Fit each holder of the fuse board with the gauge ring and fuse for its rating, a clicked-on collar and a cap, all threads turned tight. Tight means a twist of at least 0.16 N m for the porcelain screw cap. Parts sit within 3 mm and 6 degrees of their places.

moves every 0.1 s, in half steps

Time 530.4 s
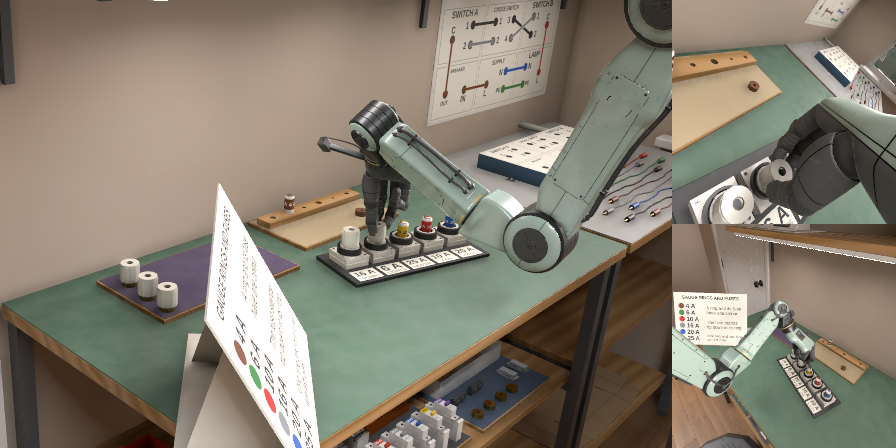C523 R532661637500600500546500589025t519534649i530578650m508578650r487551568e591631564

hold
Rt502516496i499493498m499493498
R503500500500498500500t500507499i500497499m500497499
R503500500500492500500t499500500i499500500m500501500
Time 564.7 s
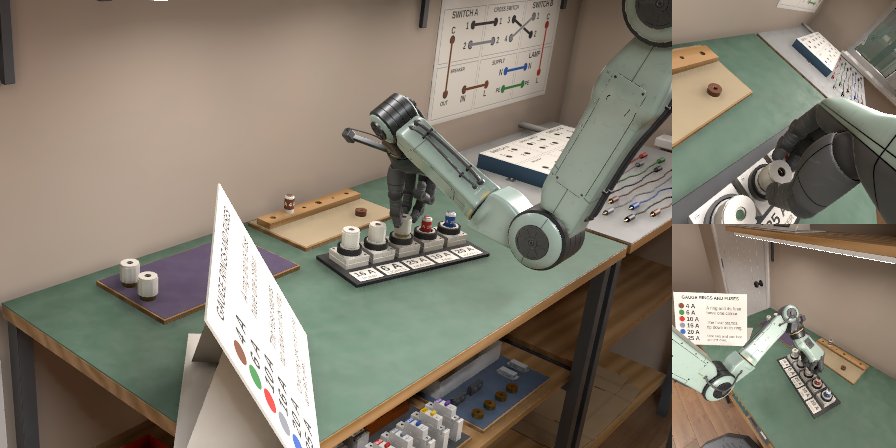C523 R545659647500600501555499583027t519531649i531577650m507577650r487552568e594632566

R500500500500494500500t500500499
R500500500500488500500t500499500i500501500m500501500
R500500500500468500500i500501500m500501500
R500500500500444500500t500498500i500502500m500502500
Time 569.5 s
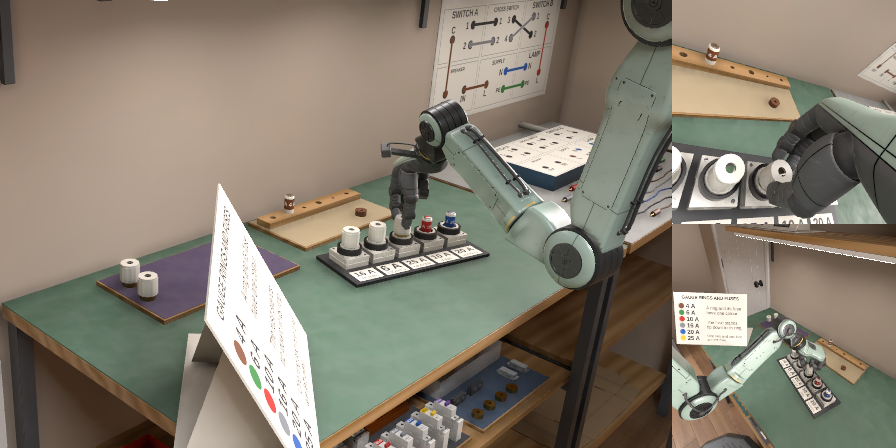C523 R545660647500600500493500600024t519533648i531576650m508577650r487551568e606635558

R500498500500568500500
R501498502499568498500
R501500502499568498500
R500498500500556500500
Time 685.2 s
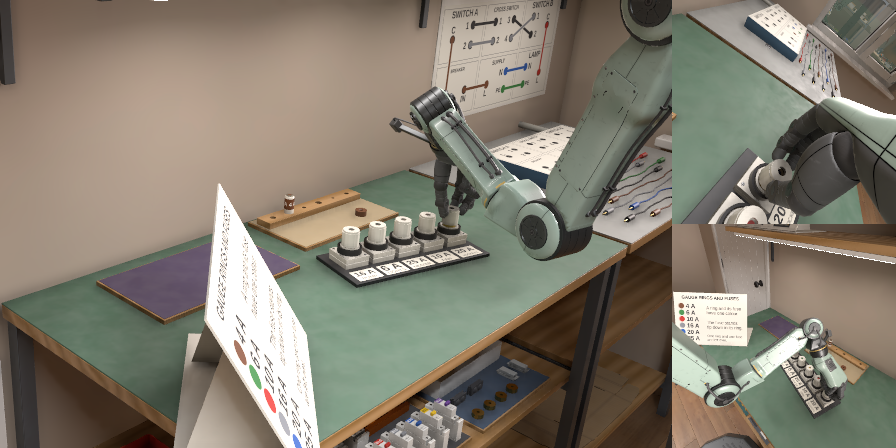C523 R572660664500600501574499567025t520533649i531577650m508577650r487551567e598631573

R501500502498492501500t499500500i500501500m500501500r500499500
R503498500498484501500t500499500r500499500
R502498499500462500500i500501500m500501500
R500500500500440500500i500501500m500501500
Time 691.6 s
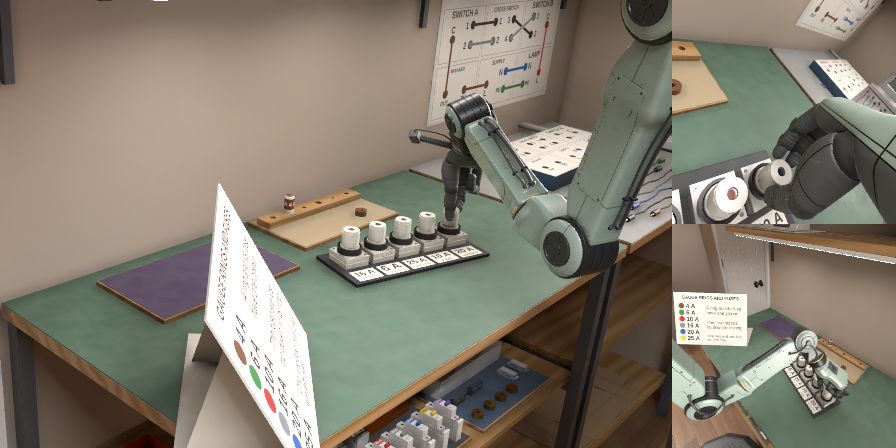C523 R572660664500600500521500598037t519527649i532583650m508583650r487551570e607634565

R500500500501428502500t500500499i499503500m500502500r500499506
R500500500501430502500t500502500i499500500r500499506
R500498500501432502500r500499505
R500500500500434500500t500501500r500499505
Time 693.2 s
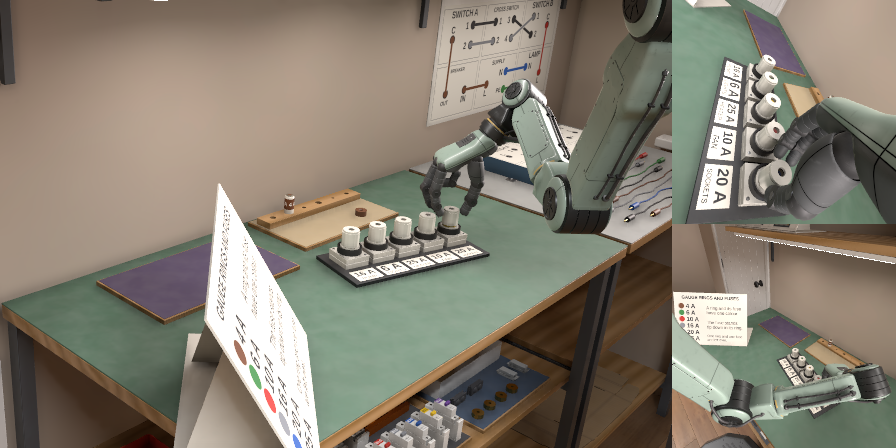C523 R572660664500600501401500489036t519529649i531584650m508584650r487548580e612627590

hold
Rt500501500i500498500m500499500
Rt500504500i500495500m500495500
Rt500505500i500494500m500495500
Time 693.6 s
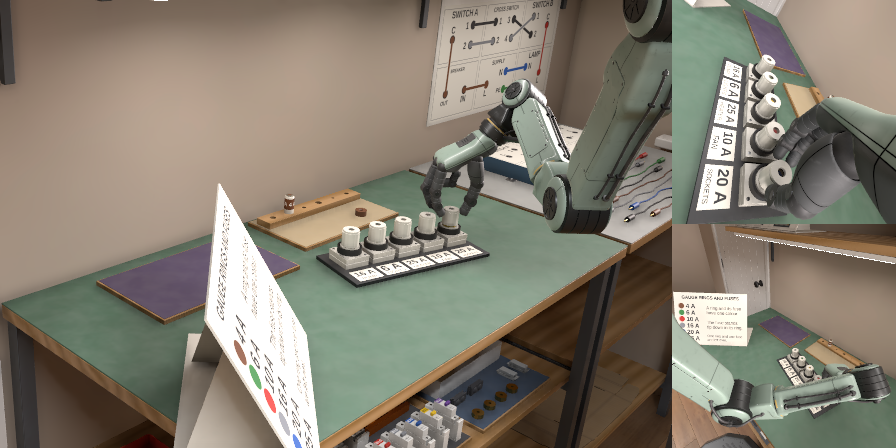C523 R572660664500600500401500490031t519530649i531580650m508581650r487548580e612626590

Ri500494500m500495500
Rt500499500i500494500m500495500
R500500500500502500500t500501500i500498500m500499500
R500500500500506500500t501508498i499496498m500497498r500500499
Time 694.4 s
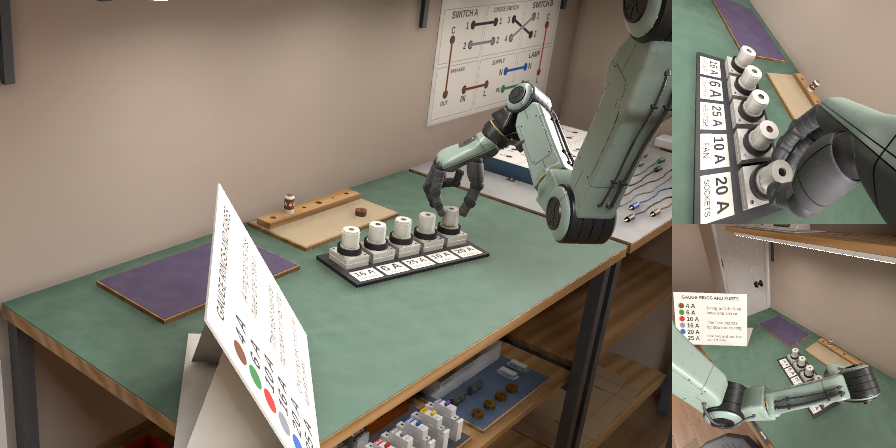C523 R572660664500600500401500516026t518533648i532577650m509578650r487549575e613629585

R500500500500566500500r500500497
R500500500500568500500r500500497
R500500500502568499500r500501497
R500500500502568499500
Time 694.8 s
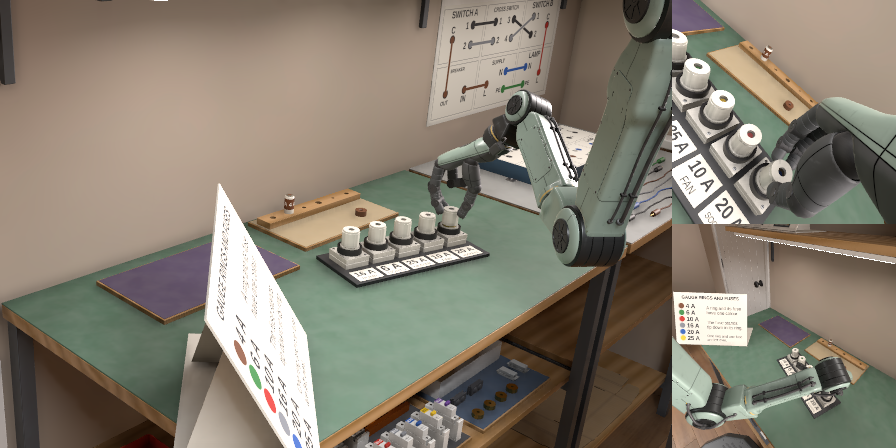C523 R572660664500600500423500563025t518533648i532577650m508578650r487549571e613633572

R500500500500568500500t504519495r500501497
R500500500500568500500
R500500500502568499500
R500500500502566499500r500501498
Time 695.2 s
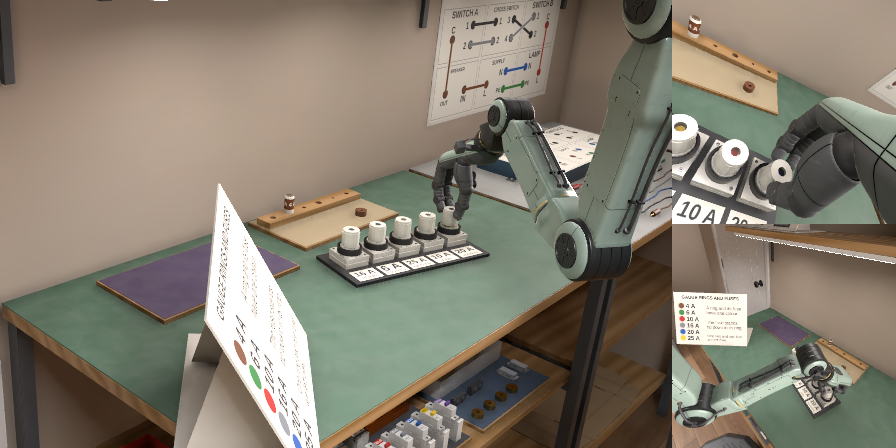C523 R572660664500600500459500591025t519533648i532577650m508578650r487550569e612635563

R500500500500564500500
R500500500500564500500
R500500500502566499500
R500500500502568499500
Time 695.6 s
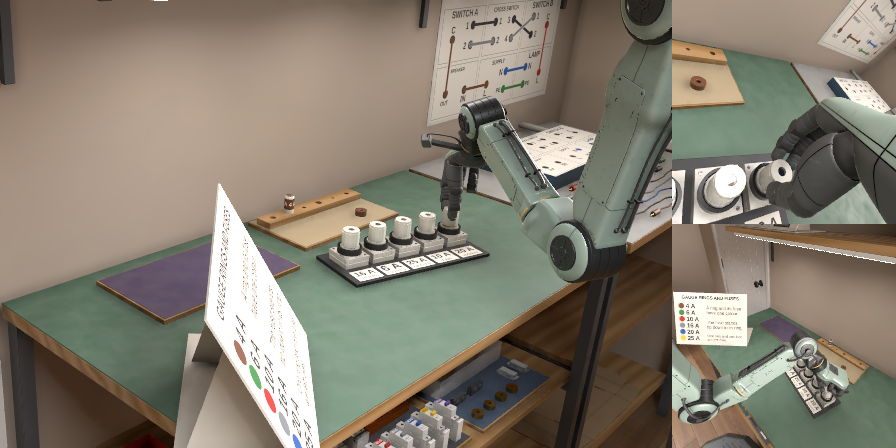C523 R572660664500600501514499599025t519533648i532577650m508578650r487551567e610635562

R501500502500568500500
R501500502499568498500
R501500502499568498500
R501500502500568500500
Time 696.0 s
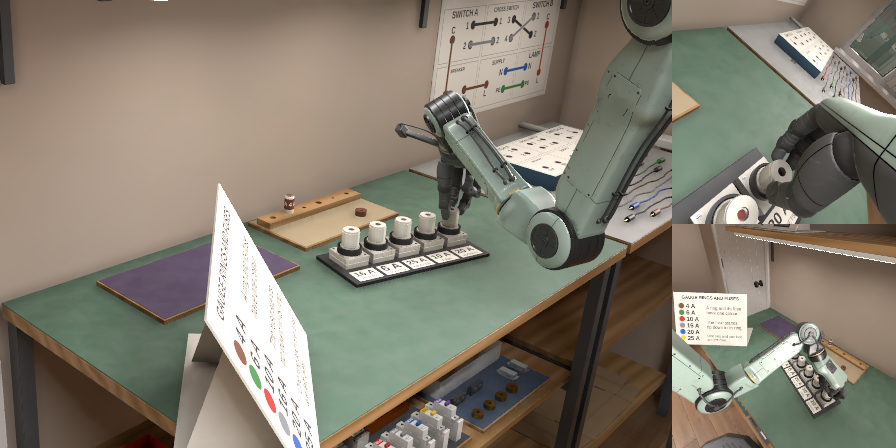C523 R572660664500600501562499578025t519533648i532577650m508577649r487551567e603633569

R502498499500550500500
R502498499499522498500t504519495i497490497r500501500
hold
hold
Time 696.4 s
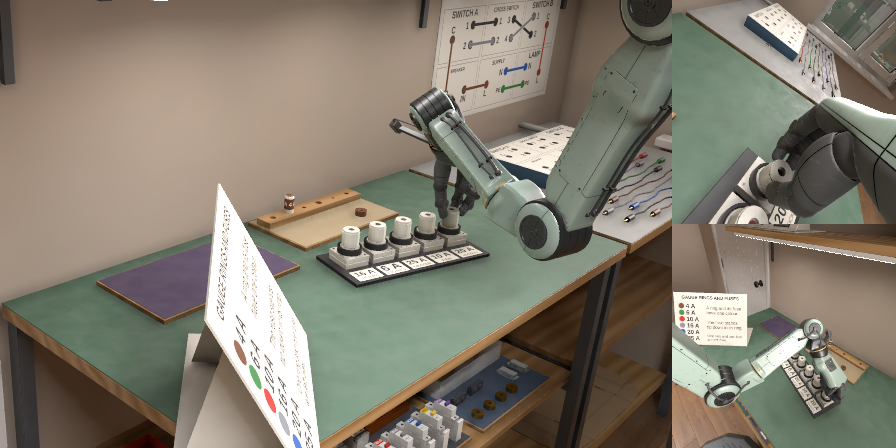C523 R572660664501600501574499567025t520533648i531577650m508577649r487552567e599631573

R503498500498498501500t502513497i499492498m500495498
R501500502498496501500t500504499i500498499m500499499
R500500500500492500500t499500500i501500500m500501500
R502498499500484500500t499500500i500501500
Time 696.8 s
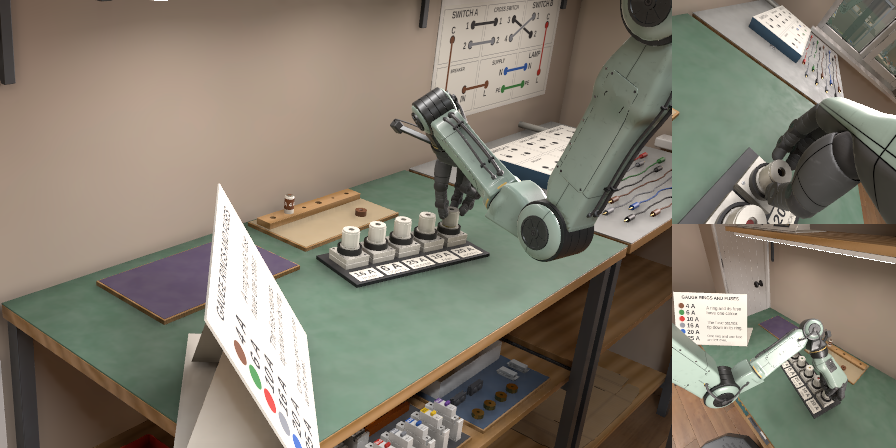C523 R572660664500600500571500570028t520531649i532578650m508578650r487552567e599631573

R500500500500462500500t499500500i500501500m500501500
R500500500500440500500t500500499m500501500
R502500499500432500500t500497500i500503500m500504500
R502500499501430502500t500496500i500504500m500504500
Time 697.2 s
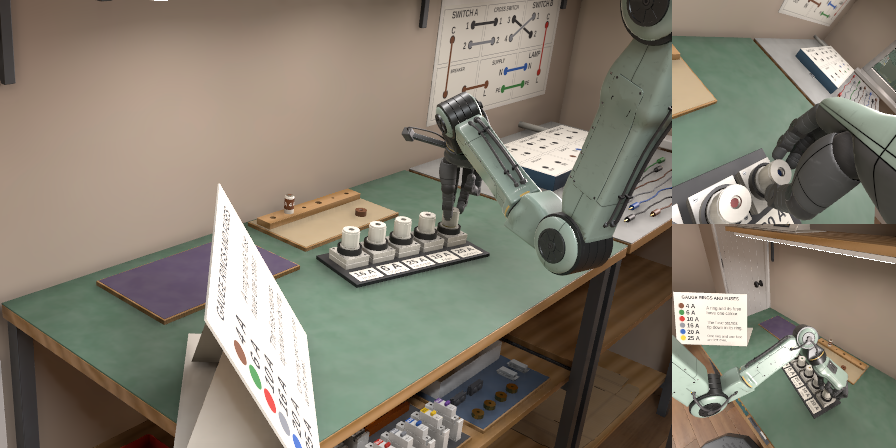C523 R572660664501600500534500594032t519529649i531580650m508581650r487552567e605634566

R500500500501428502500
R500500500501428502500t500499500i500503500r500498505
R500500500501430502500t500501500m500501500r500497508
R500500500501432502500r500498509
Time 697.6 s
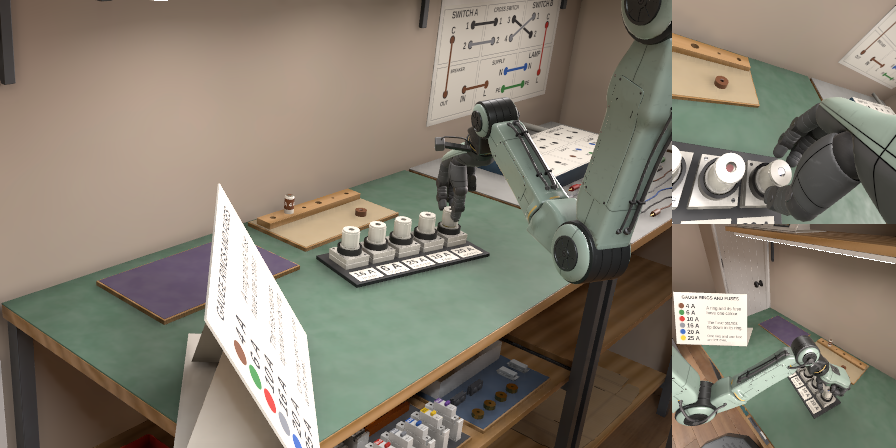C523 R572660664500600500480500598037t519528649i531584650m508583650r487549573e611635561

R500500500500434500500r500499507
R500500500498434501500i499500500
R500500500498432501500r500500502
R500500500498430501500m501500500r500500501
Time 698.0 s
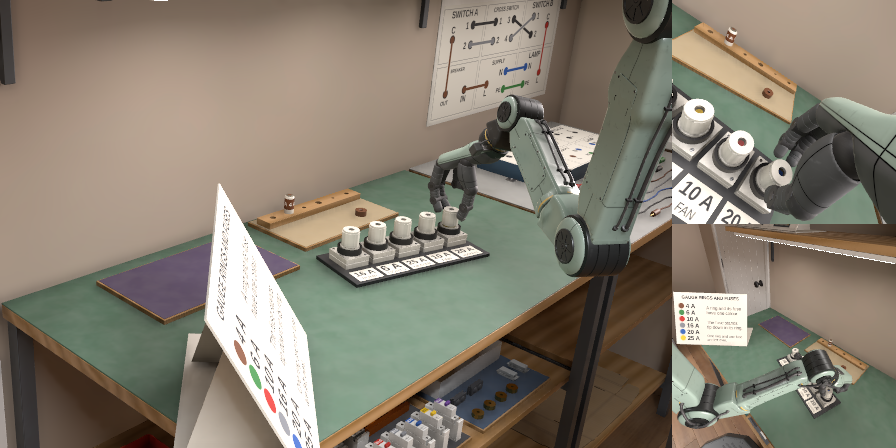C523 R572660664500600500439500579037t519528649i531584650m508584650r487549579e613635565

R500500500500430503500r500500501
R501500502501430502500
R501500502500430500500
R500498500497430500500
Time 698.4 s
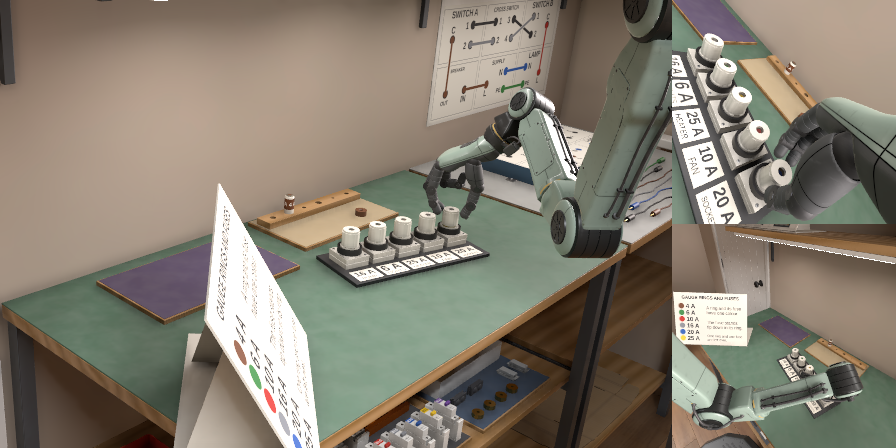C523 R572660664500600501405499530037t519528649i530584650m509583650r487549580e613632577

R500498500497430500500
R500500500497432500500
R500500500500454500500
R500498500500482500500
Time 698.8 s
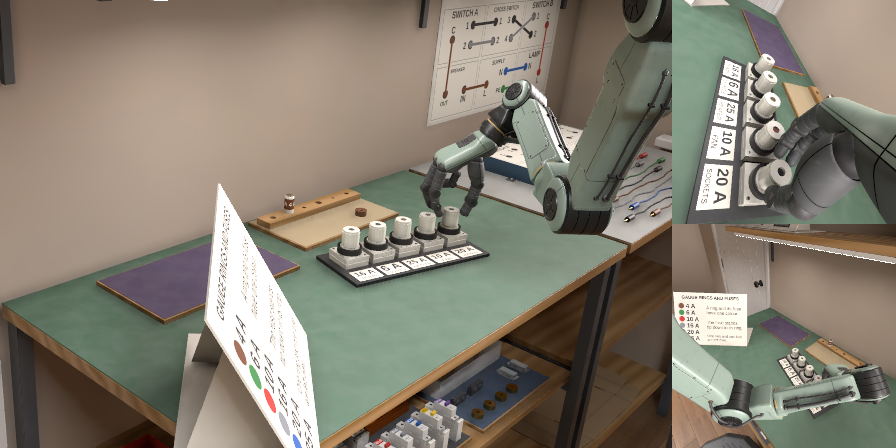C523 R572660664499600501401499489037t519528649i530584650m509583650r487549580e612627590

hold
R499500498
hold
hold
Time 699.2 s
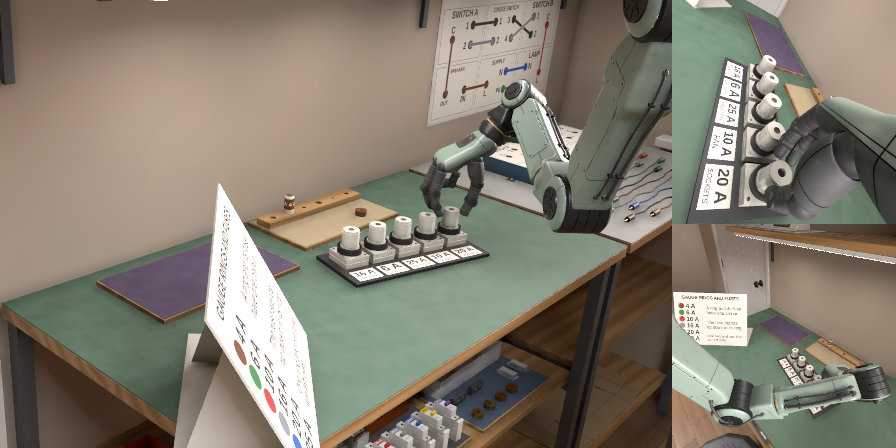C523 R572660664500600500401500489037t519528649i530584650m509583650r487549580e612626591

Rt500503500i500496500m500498500
R500500500500502500500t500505500i500494500m500495500
Rt500505500i500494500
R500500500500502500500t500499500i500494500m500495500
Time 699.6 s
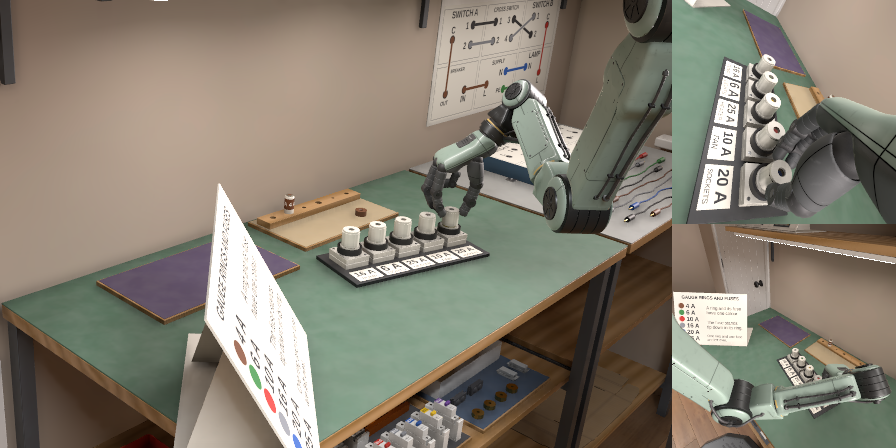C523 R572660664500600500401500490029t519531649i530578650m509579650r487549580e612626590

R500500500t500499500i500494500m500495500
R500500500500506500500t500504499i500497499m500499499
R502500499500516500500t501512498i499495498m499496498r500500498
R502500499500526500500t502519495i499492497m499494497r500500496
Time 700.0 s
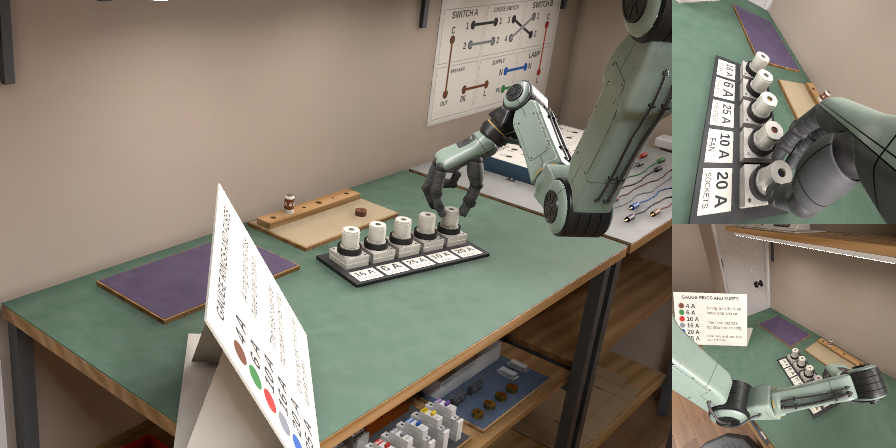C523 R572660664500600500400500496027t519531649i531576650m508578649r487549579e612627589

R500500500500544500500t503520495i499491497m499492497
R500500500500560500500t503519495i499489497m500491497r500500496
R500500500500566500500r500500497
R500500500500568500500r500500497
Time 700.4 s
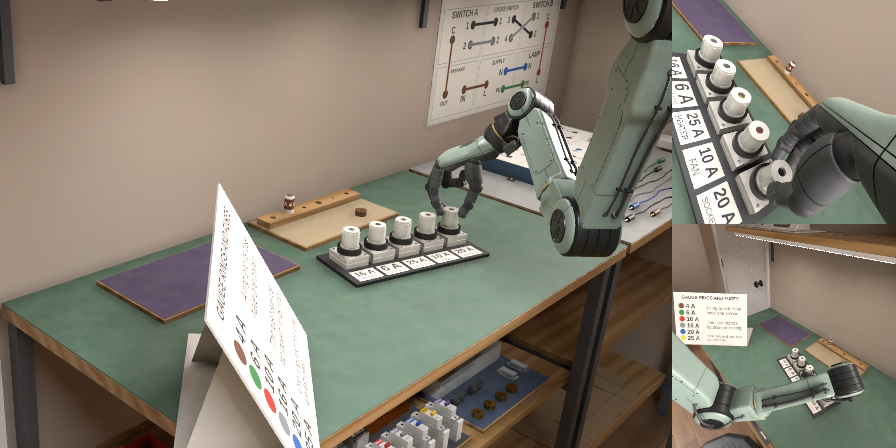C523 R572660664500600500407500537024t519533648i532576650m508577649r487549574e613631578

R500500500502568499500r500501497
R500500500502568499500
R500500500502568499500r500501497
R500500500502568499500
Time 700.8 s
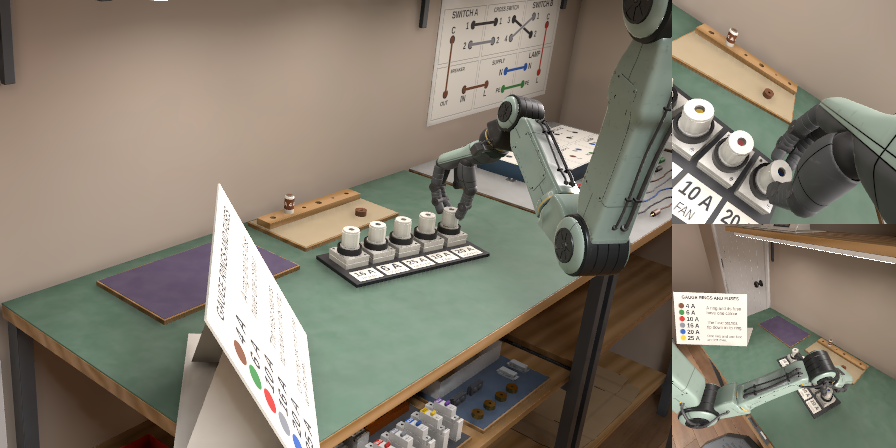C523 R572661664500600500444500583024t519533648i532576650m508577649r487550570e613634566

R500500500500568500500t503519495m499492497r500501497
R500500500500566500500
R500500500502564499500
R500500500502564499500r500501499
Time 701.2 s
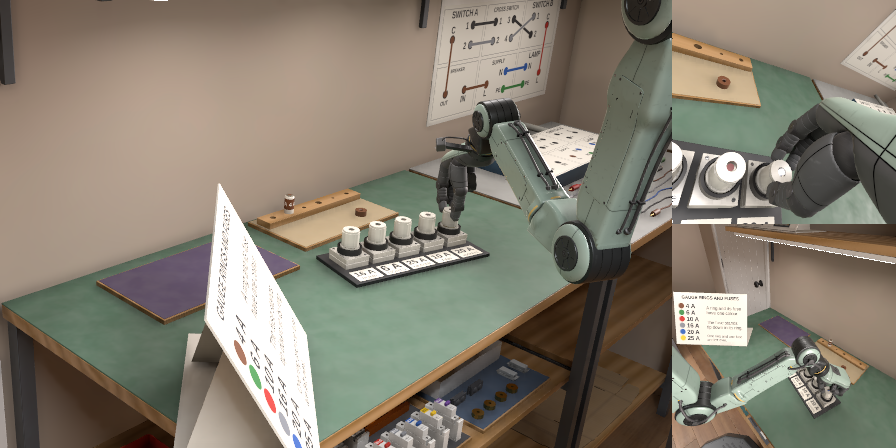C523 R572661664500600500491500600024t519533648i532576650m508577649r487551568e611635561

R502500499500566500500
R500500500500568500500
R500500500500568500500
R500500500500568500500
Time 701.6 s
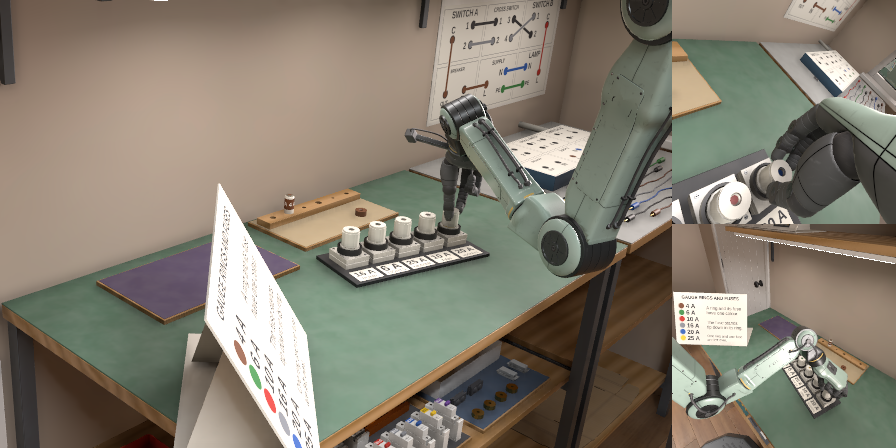C523 R572661664500600501536500593024t519533648i532576650m508577649r487551567e606634565

R500500500499568498500
R500498500499566498500
R500498500499544498500
R502498499500516500500
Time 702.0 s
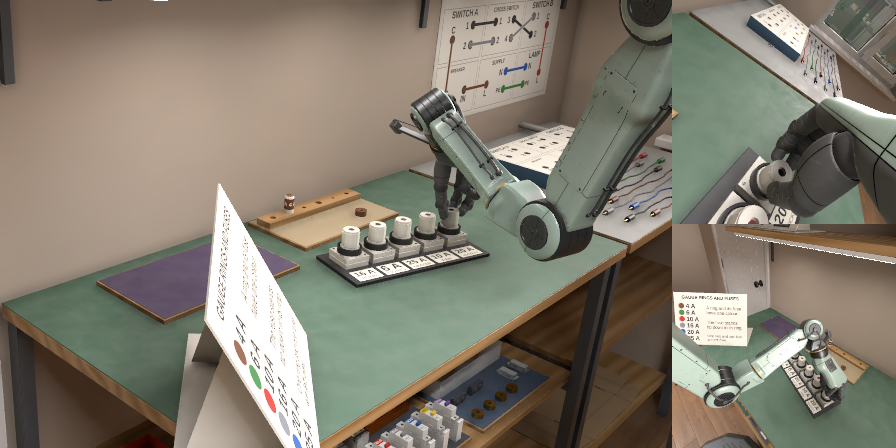C523 R572661664500600500574499567024t519533648i532576650m508577649r487552567e599631573

R502498499
hold
Rt503516496i498491497m500494498
Rt501507499i499496499m500497499
R502498499500498500500t500499500i500501500m500501500
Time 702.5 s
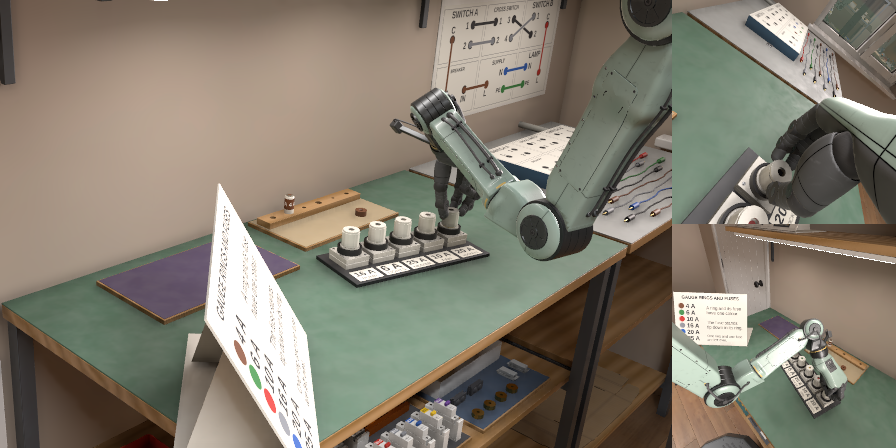C523 R572661664500600501574500567025t519532649i532576650m508577649r487552567e599631573

R502500499500494500500
R500500500500488500500i500501500m500501500
R500500500500468500500t500500499i500501500m500501500
R500500500500444500500t500498500i500502500m500502500
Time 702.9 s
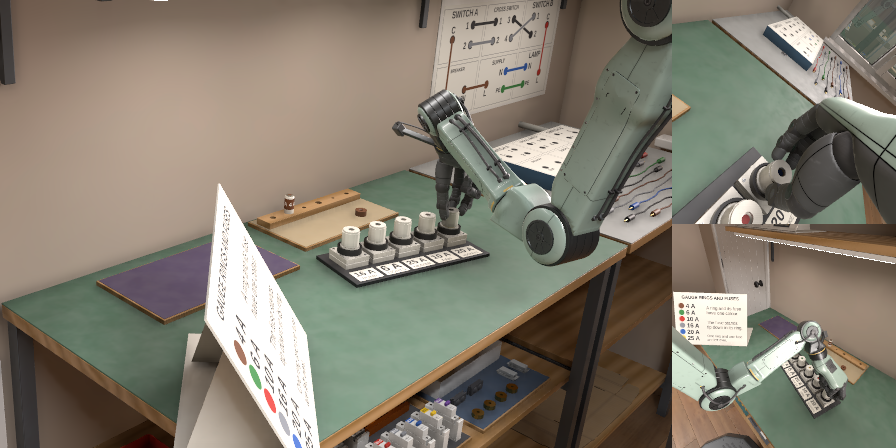C523 R572661664500600500560500580029t519530648i532579650m508579650r487552567e601632571

R502498499500432500500t500495500i500506500m500505500r500499502
R502498499500428500500i499506500m500506500r500499506
R500500500501430502500t500499500i499504499m500503500r500499507
R498502501501432502500t500501500r500499507
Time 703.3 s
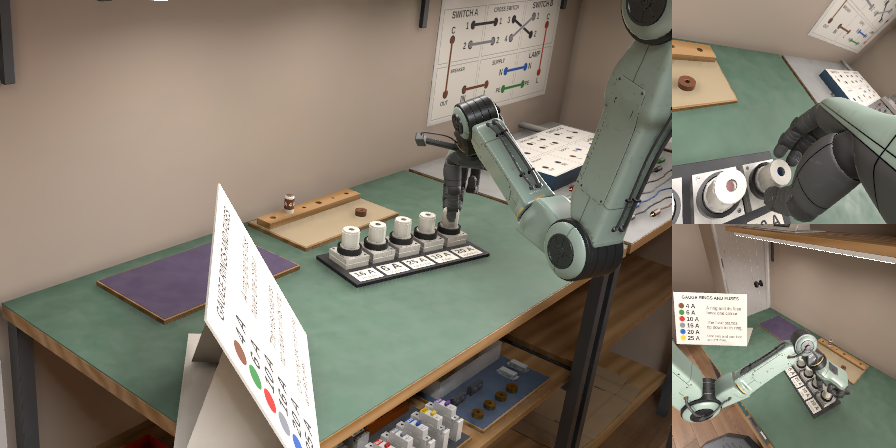C523 R572661664500600500510500599038t519527649i531584650m508584650r487550574e609635563

R500500500501432502500t500502500r500499506
R500498500501434502500r500498505
R500500500500434500500i500499500r500499503
R500500500498432501500
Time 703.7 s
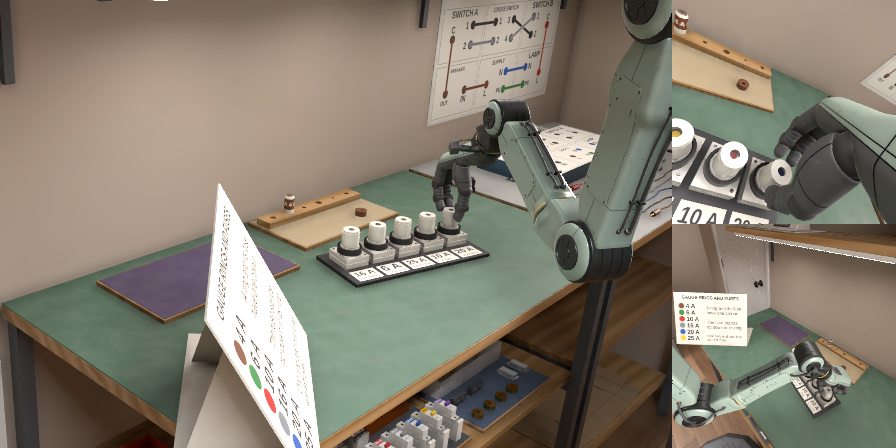C523 R572660664501600500459500591036t519528649i531584649m508584650r487548579e612635562

R501500502500432503500
R501500502498432501500
R500500500500430500500
R500500500500430500500
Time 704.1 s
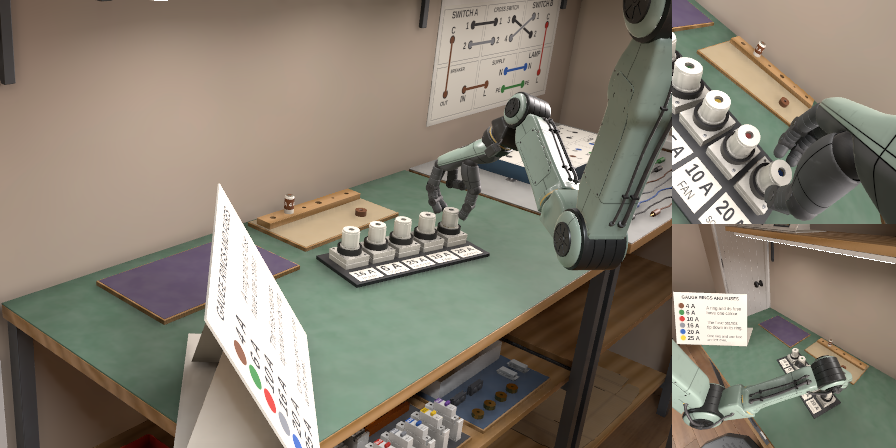C523 R572661664500600501418500558036t519528649i531583649m508584650r487548579e613634570

R500500500498430501500
R500500500498430501500
R500500500497430500500
R500500500497430500500
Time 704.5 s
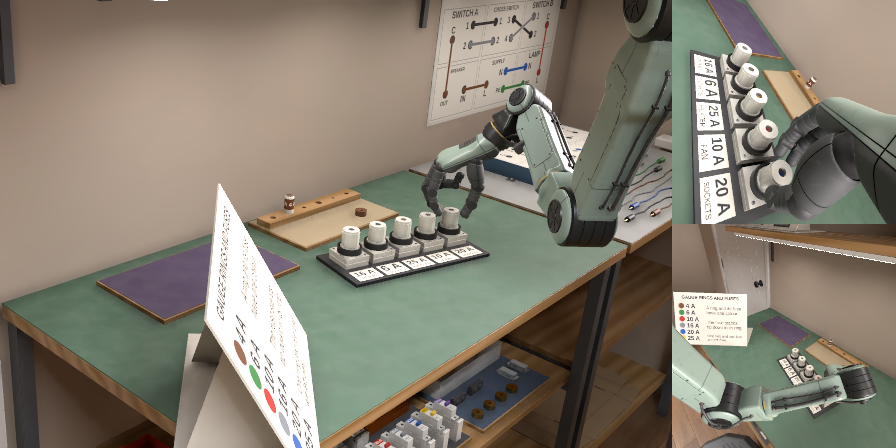C523 R572661664500600501400500507036t519529649i531583649m508584649r487548579e613629583

R500498500498446501500
R500498500500476500500
R500500500499494498500
hold
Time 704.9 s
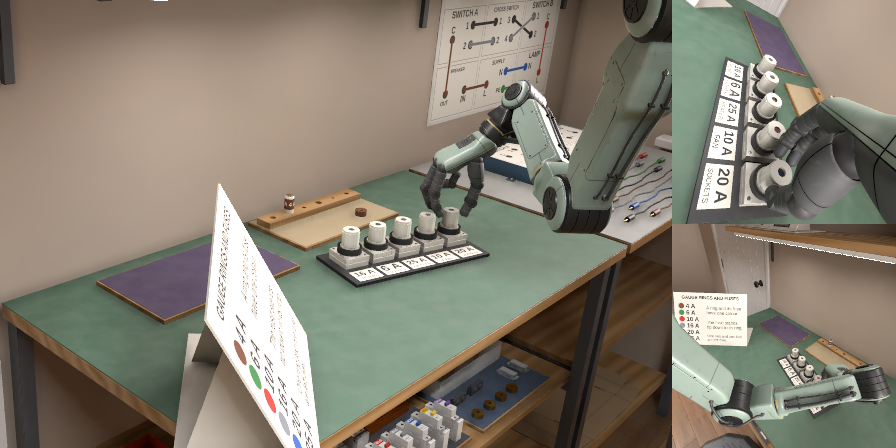C523 R572661664500600500401500489036t519529649i531583649m508584649r487548579e612626591

hold
R500500500500502500500t500503500i500498500m500497500
Rt500505500i500497500m500496500
Ri500497500m500496500
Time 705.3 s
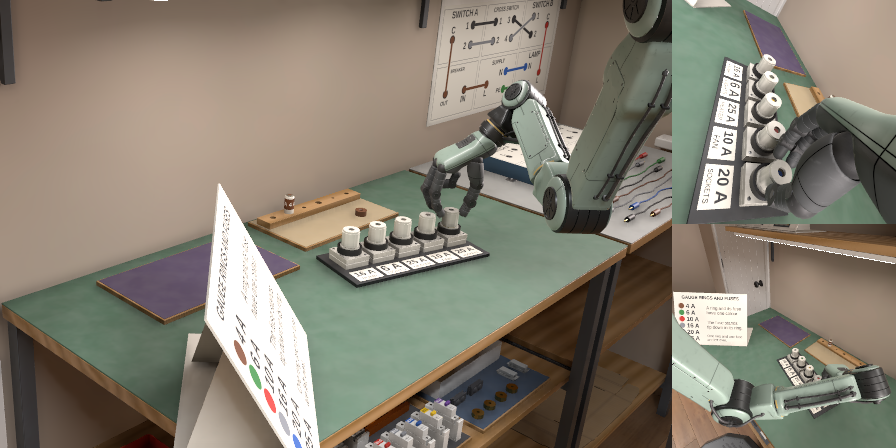C523 R572661664500600500401500490032t519531649i531582649m508581650r487548579e612626590

R500500500500502500500t500499500i500497500m500496500
R500500500500504500500t500499500i500497501m500496501
R500500500500506500500i500497500m500496500
R500500500500514500500i500496500m500501500
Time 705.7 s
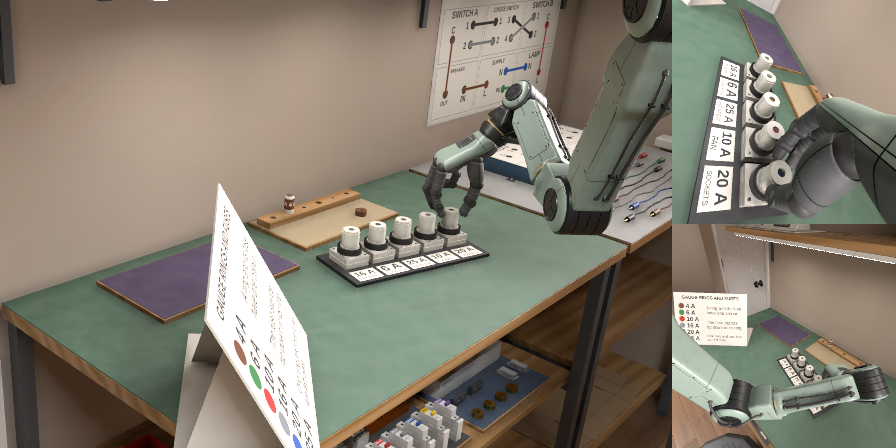C523 R572661664500600500400500494029t519530649i531578650m508578650r487548579e612627590

R500500500500526500500t500502500i500499500m500498499
R502500499500544500500t501512498i499495499m500494498r500500499
R500500500500560500500t502521495i498491497m500489496r500500496
R500500500500566500500t503522494i498490497m500488496
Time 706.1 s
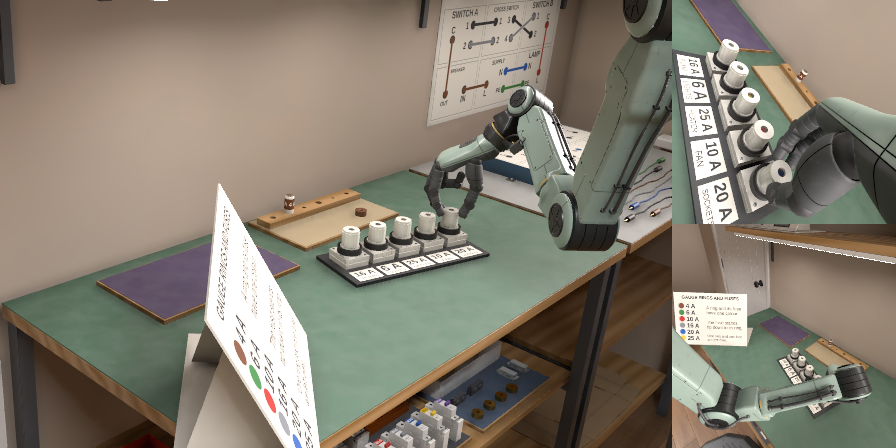C523 R572661664500600499405500531026t519532649i531577650m508577650r487549577e613630581

R500500500502568499500t503523493i498489496m499488495r500500496
R500500500502568499500t503525492i498487496m499487495r500500497
R500500500502568499500t502526491m499486494r500500497
R500500500500568500500r500501497
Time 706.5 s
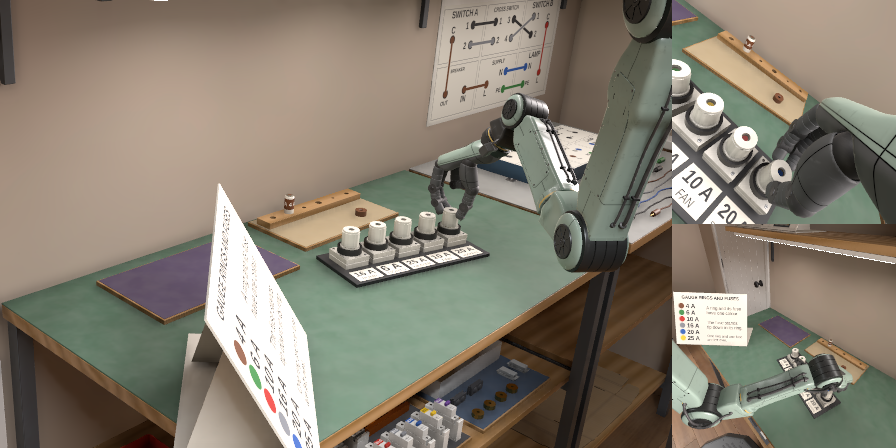C523 R572661664500600500433500575024t520533648i531577650m507576650r487549573e613634568

R500500500501568502500r500501497
R500500500502566499500
R500498500502566499500m500487495r500501497
R500500500500566500500
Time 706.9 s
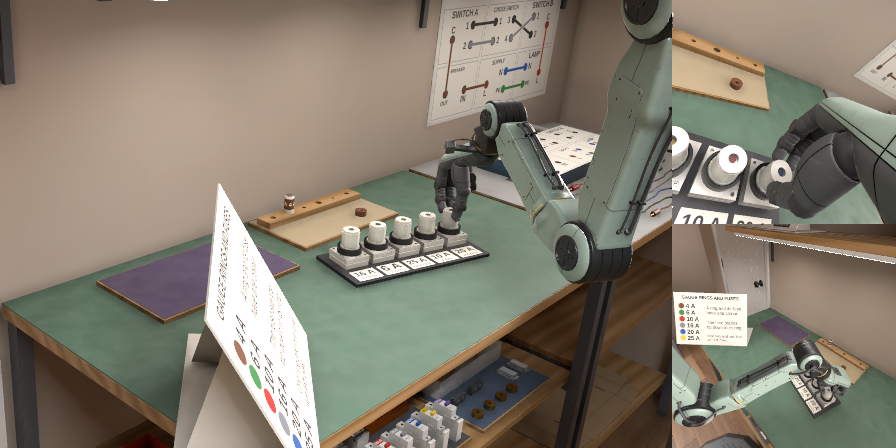C523 R572661664500600500479500598025t518533648i531577650m508577650r487550569e612635561

R500500500500566500500
R502500499500566500500r500502498
R503500500499568498500
R503498500499570498500t508526492m499485494
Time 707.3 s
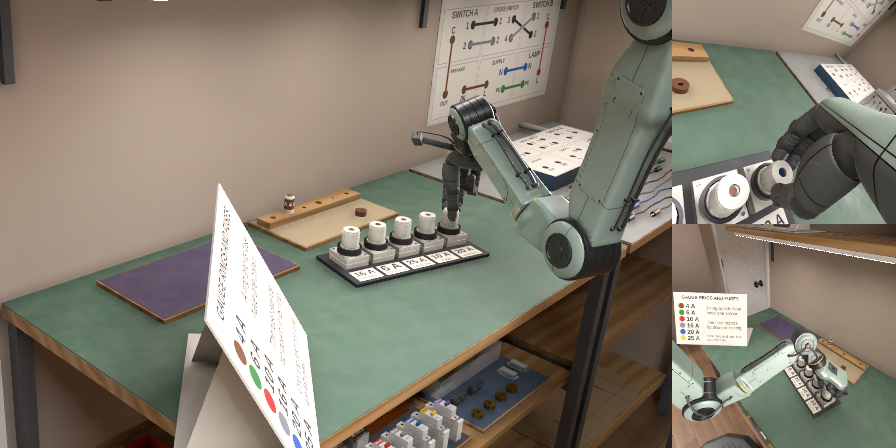C523 R571661664500600500529500596024t513534648i531575649m508577650r487552567e608635563

R503498500499570498500
R504500499499570498500t512526492
R503498498500568500500
R503498498500546500500t516526493
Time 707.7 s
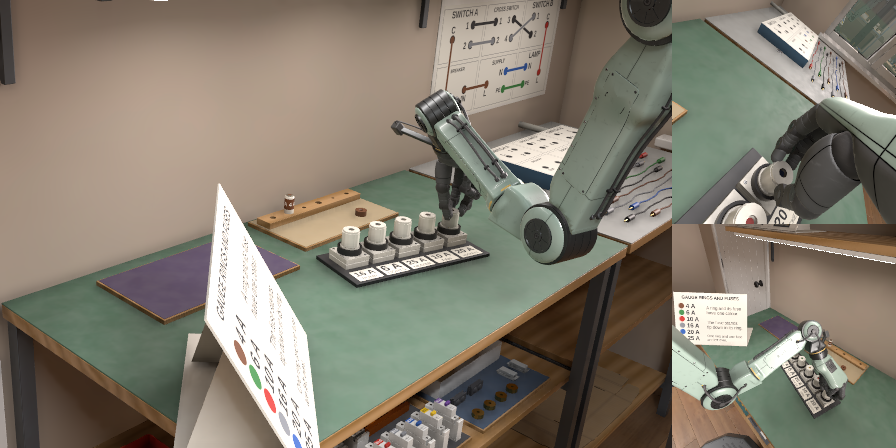C523 R571661665500600501571499571022t509535647i532574649m507578650r487552567e600632572

R503498498499520498500
Rt520525493m500484493
hold
R503500498t520525492i497488496
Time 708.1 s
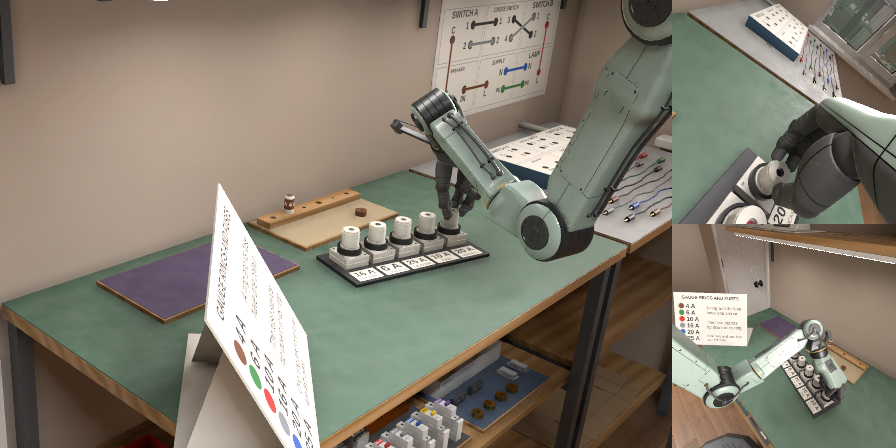C523 R572661664500600501574499568021t513535648i532576650m508574649r487552567e599631573

Rt518526492m499488495
Rt511516496i498492497m499493497
R497502502498500501500t501503500i499499500m500499500
R498502501498498501500t499500500i500501500m501501500
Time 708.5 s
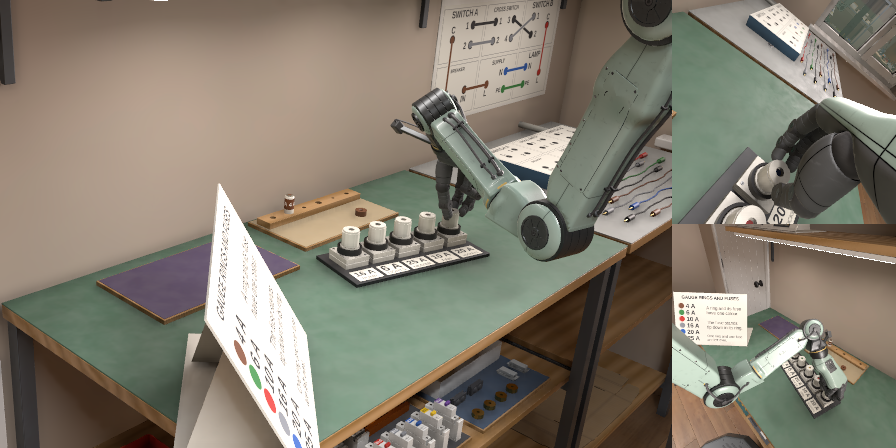C523 R572661664500600500573500568023t512533648i532577650m508575649r487552567e599631573

R498500501500492500500t500499500m501501500
R498502501500482500500i500501500m500501500
R498502501500466500500t501499500m500501500
R498500501500452500500t501497500i500504500m500504500
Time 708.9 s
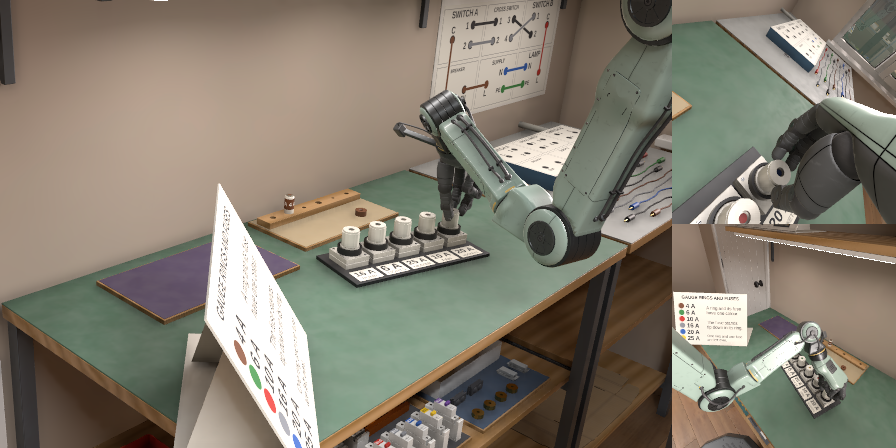C523 R572661664501600500558500581027t512531648i532578650m508577649r487552567e601632570

R498500501501448502500t504495500i499506500m500508500r500498505
R499500498501448502500t507495500m500508500r500498506
R500500500500448500500t506499500m500504500r500499506
R500500500500458500500t503501501r500499507
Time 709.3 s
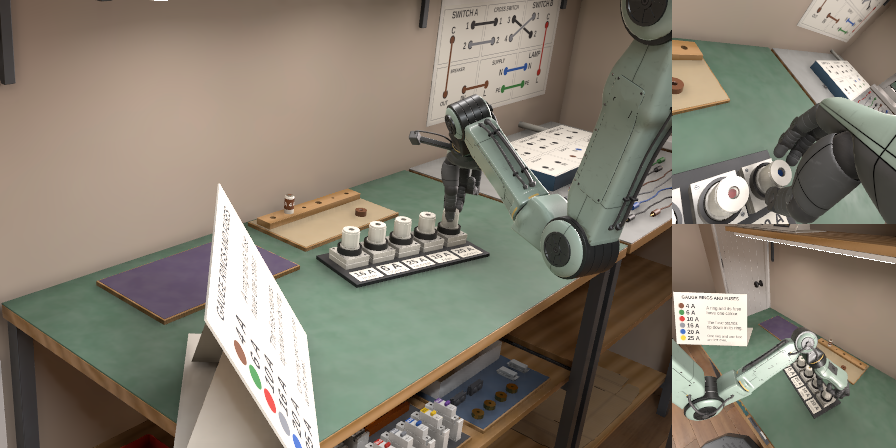C523 R572661664501600500522500597038t519527648i531584650m508585649r487550573e607634564

R500500500501478502500r500499506
Ri500499500r500498505
Rt501500500
hold
Rt501503500i500498500m500498500
Rt500505500i500495500m500496500
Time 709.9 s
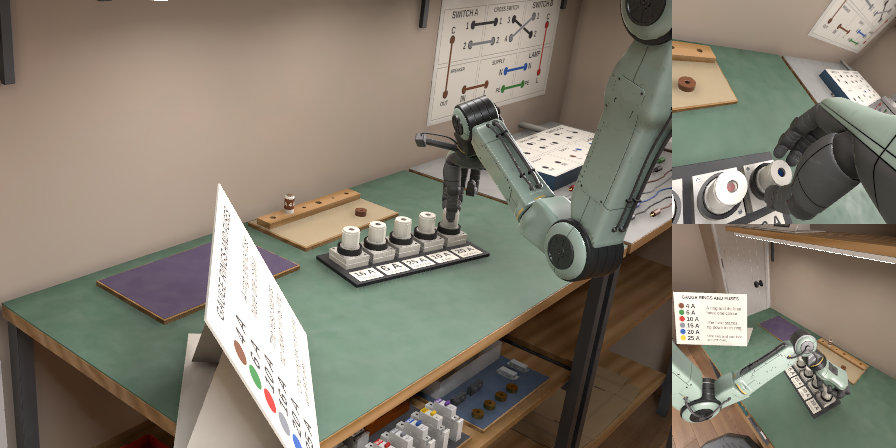C523 R572661664500600500517500599035t519529649i531583650m508584649r487548579e609635563

Rt500505500
R500500500500502500500t500499500i500495500m500496501
Rt500499500i500495500m500496501
R500500500500504500500i499500500m500495500
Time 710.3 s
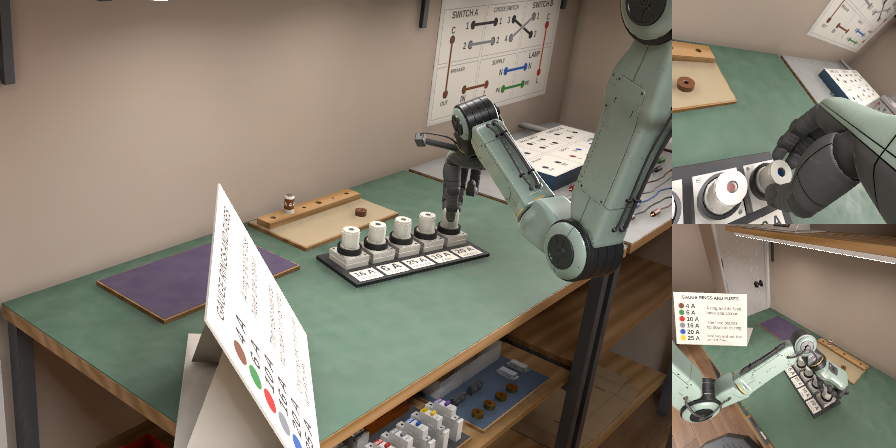C523 R572661664500600501518500598030t520530649i531578650m508580650r487548579e609635563

R500500500500508500500t500502500i500499500m500499500
R502500499500516500500t501511498i499495499m500496498r500500499
R500500497500530500500t502520495i499490497m500492496r500500497
R500500500499550498500t502521494i498489497m500491496r500500496
